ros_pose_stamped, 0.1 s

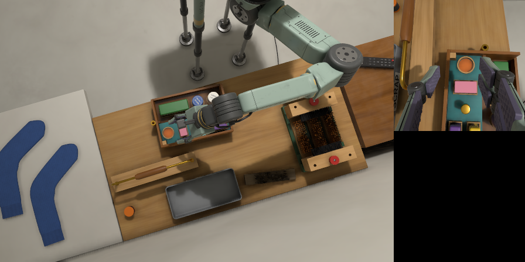R 548 -372 964, -5 -58 -82, -100 8 0, 56. Base. Camera 664 -353 1923, -10 4 -99, 34 94 0
pose: {position: {x: 0.5480, y: -0.3722, z: 0.9636}, orientation: {x: 0.645, y: -0.701, z: 0.205, w: 0.224}}
gripper: {position: 0.0560}
base: {forward: 0.0000, left: 0.0000, turn_left: 0.000}

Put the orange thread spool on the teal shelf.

pose: {position: {x: 0.5875, y: -0.4216, z: 0.9746}, orientation: {x: 0.652, y: -0.672, z: 0.243, w: 0.253}}
base: {forward: -0.0002, left: 0.0000, turn_left: 0.000}
